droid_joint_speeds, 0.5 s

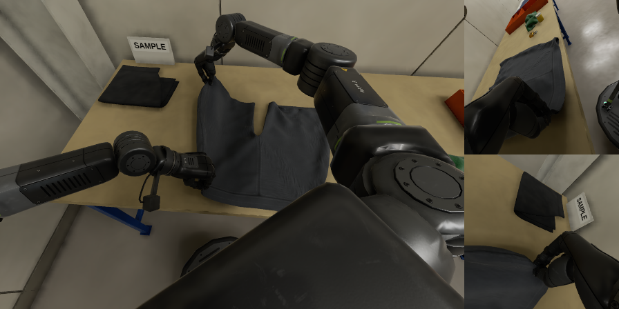R joints 79 40 -78 55 90 -56 -19, 650 -300 115, -5 -3 -100, 86 51 -6, 0, tips 16 37 125, 22 50 126, 7 50 127, -12 47 122, -28 49 109. L joints 80 19 -100 109 90 -42 -23, 290 -95 77, -2 -6 -100, 30 95 -7, 0, tips 16 -32 123, 21 -46 124, 4 -44 124, -12 -47 122, -28 -49 109. Torso joints 304. Base. Head -32 56. Camera 69 -39 581, 45 -30 -84, -53 -85 2

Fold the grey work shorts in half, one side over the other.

[0.12, 0.28, 0.00, 0.30, 0.05, -0.14, 0.06, 1.00, 0.000, 0.000, 0.000, 0.000, 0.000, 0.000, 0.000, 0.000, 0.000, 0.000, 0.000, 0.000, 0.000, 0.000, 0.000, 0.09, -0.06, 0.02, 0.07, -0.01, -0.01, 0.16, 1.00, 0.000, 0.000, 0.000, 0.000, 0.000, 0.000, 0.000, 0.000, 0.000, 0.000, 0.000, 0.000, 0.000, 0.000, 0.000, 0.001, 0.000, 0.000, 0.000, 0.00, 0.00]
